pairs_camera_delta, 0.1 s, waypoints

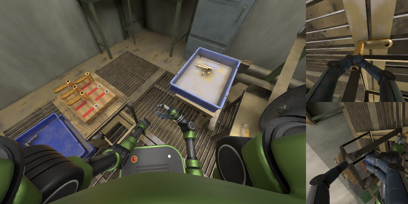R 43 59 760, -83 -22 51, 9 85 52, 40, tips 0 -29 146, 12 28 146, -12 28 146. L -137 253 1061, -6 14 99, -80 59 -13, 1, tips 0 12 145, 12 3 142, -12 -16 147. Base. Head -4 58. Camera 1139, 0 -53 -85

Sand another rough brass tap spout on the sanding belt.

R: position x=+1 y=+0 z=+0 grip=+1 thumb thumb_x=+0 thumb_y=+0 thumb_z=+0 index index_x=+0 index_y=+0 index_z=+0 middle middle_x=+0 middle_y=+0 middle_z=+1 | L: position x=+3 y=-9 z=-20 rotation rx=-0.1 ry=+0.4 rz=-0.3 grip=-1 thumb thumb_x=+0 thumb_y=-13 thumb_z=-6 index index_x=+0 index_y=+3 index_z=-2 middle middle_x=+0 middle_y=+21 middle_z=-10 | base forward=+0 left=+1 turn_left=-0.1 | head pan=-0.9 tilt=-0.3
